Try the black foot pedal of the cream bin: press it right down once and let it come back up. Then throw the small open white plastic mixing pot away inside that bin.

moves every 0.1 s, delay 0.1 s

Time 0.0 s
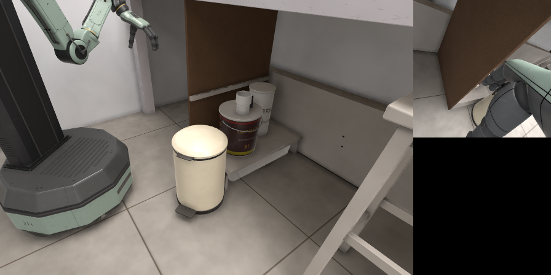C534 R420576568500600500599500483115t519487648i527625649m505626650r484626645e362567503

hold
Rt508504502i500504499m500501500
Rt544531501i502518492m500511498r500505499
Rt569567484i505534480m500527495r498514495
Rt559596460i506539471m500541486r496535482
Rt511601444i505527477m501542476r495534480
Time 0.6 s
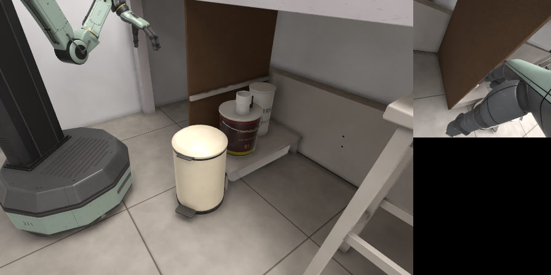C534 R420576568501600500599500483105t566517648i529643641m505639648r483632644e362567503

Rt478572457m501522485r496527480
Rt478534480i501506493m501512489r498511490
Rt489509495i501504496m500503497r499504496
R500500500t494496508i502493506m500467520r500485512
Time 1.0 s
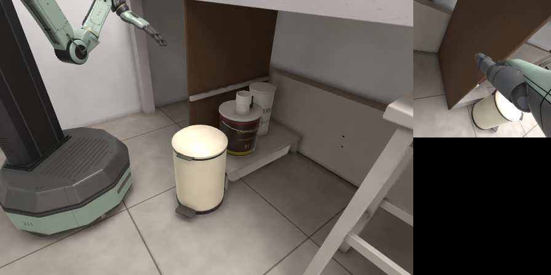C534 R420576568501600500599500483034t575620592i534667622m506679628r478670621e362567503

Rt490486516i503484513m500400517r504428524
Rt481479519i503477517m501375467r508383489
Rt474479513i502476513m501413433r508400439
Rt479489505i501485507r505453433
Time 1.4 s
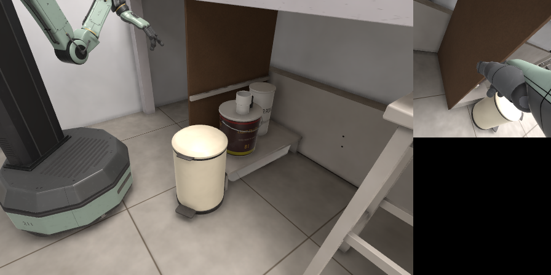C534 R420576568500600500599500483000t561608608i536648638m506577639r482592642e362567503

Rt491493502r501493464
Ri500498501m500500492
Rt500497501m500501493r500501494
R500502500t500498500m500501495
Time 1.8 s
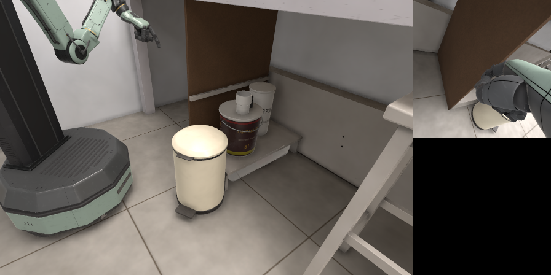C534 R420576568501600500599500483000t542595613i537633645m507547582r487544576e362567503

R500506500e500506500
R500511500t499499500e500512501
R500516500e500517501
R500520500e500520499
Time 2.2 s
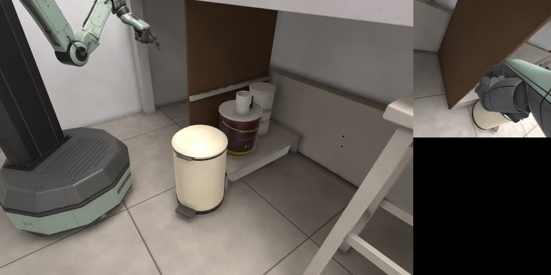C534 R420579568500600500599500483000t542593613i537632646m507548577r487545571e362570503

R500525499e499521498
R500524500e499521498
R500522500e499520499
R500519500e500520500
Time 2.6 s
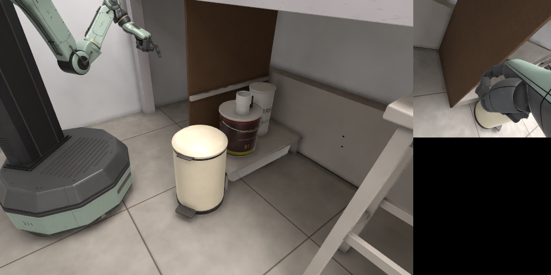C534 R420589568501600500599500483000t541593614i537632646m507548577r487545571e362579502

R500519500e500520500
R500520500e500520500
R500519500e500520500
R500519500e500520500
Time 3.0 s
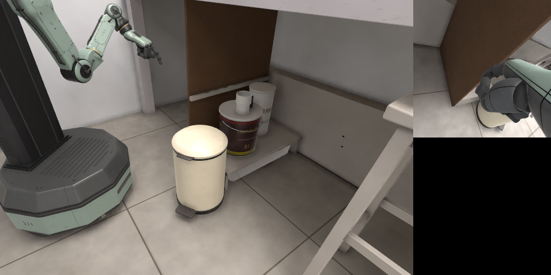C534 R420598568501600500599500483000t541593614i537632646m507548577r487545571e362588502

R500520500e500520500
R500521499e500520499
R500520499e500520499
R500519500e500520500
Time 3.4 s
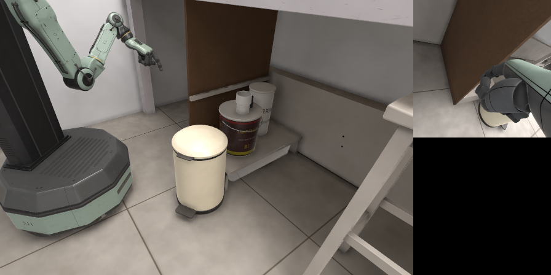C534 R420607568500600500599500483000t541593614i537632646m507548577r487545571e362597502

R500519500e500520501
R500519500e500520501
R500519500e500520501
R500519500e500520500
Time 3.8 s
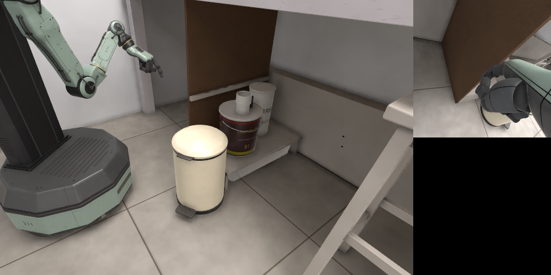C534 R420616568501600500599500483000t541593614i537632646m507548577r487545571e362606502

R500518500e500519501
R500513500e501518503
R500507500e501512503
hold
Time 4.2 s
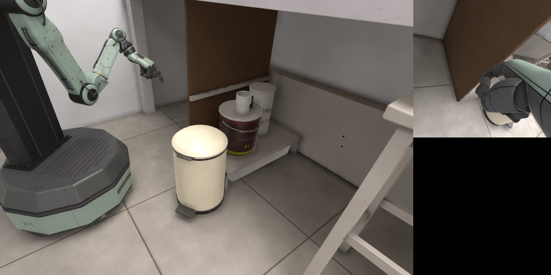C534 R420624568501600500599500483000t541593614i537632646m507548577r487545571e362615503

hold
hold
hold
hold
R504509493501499500500
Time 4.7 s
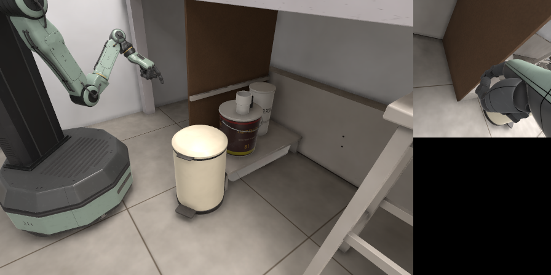C534 R420624568501600500599500483000t541593614i537632646m507548577r487545571e362615503

R509518484502498501500
R514526473502497503500
R516530465501497504500
R515531460501498505500
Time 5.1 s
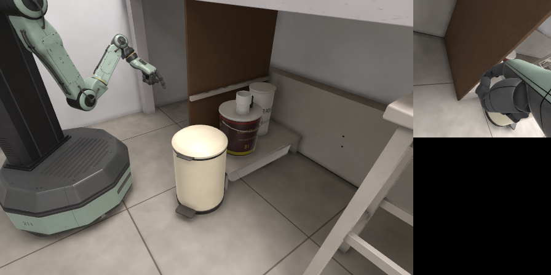C534 R424631562498600502599502486000t541593614i537632646m507548577r487545571e361618494

R513530458500498506500
R512529456500499508500
R510528455500500508500
R509527455499501508500
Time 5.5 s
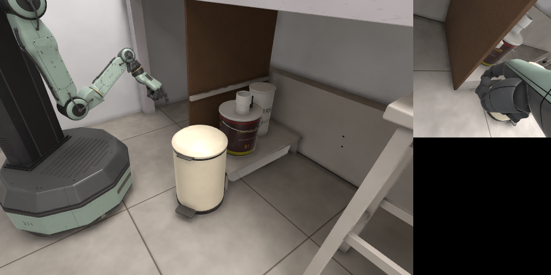C534 R429645543487599503599513489000t541593614i537632646m507548577r487545571e357620480

R508526454498501509500
R507526454499501509500
R506526454499501508500
R505526453499501508500
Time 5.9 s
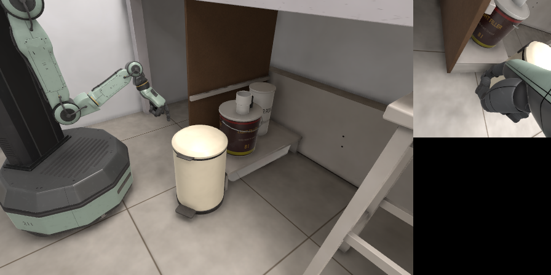C534 R433657523473596502595527488000t541593614i537632646m507548577r487545571e352621473

R505525453499501508500
R504525453499501507500
R502525453499501506500
R501525452500501506500
